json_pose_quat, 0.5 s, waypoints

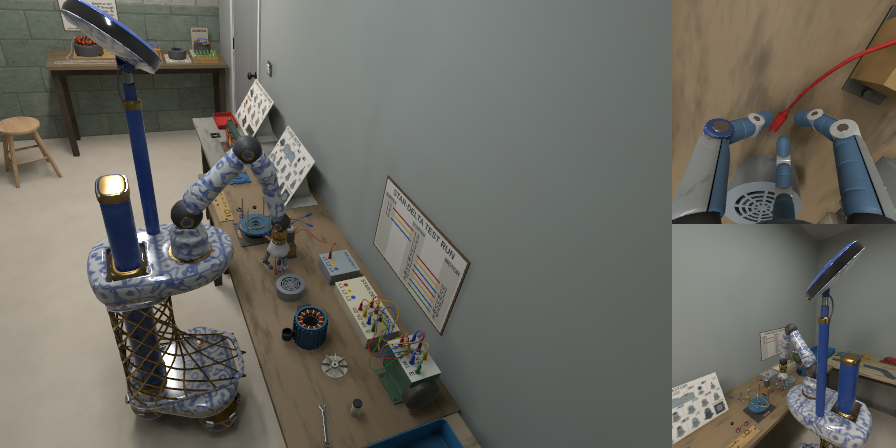R 394 -55 33, 0 8 -100, 99 -14 -1, 30, tips 0 -23 147, 19 11 147, -20 11 146. Base. Camera -66 -1369 1302, 38 71 -59, 91 -40 11
{"arm": {"position": [0.394, -0.055, 0.033], "rotation": [0.031, -0.756, -0.654, -0.029], "gripper": 0.030, "thumb": [0.000, -0.023, 0.147], "index": [0.019, 0.011, 0.147], "middle": [-0.020, 0.011, 0.146]}, "base": [0.000, 0.000, 0.000]}

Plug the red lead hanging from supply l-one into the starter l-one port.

{"arm": {"position": [0.394, -0.053, 0.005], "rotation": [0.030, -0.756, -0.654, -0.032], "index": [0.020, 0.012, 0.147], "middle": [-0.020, 0.012, 0.147]}}
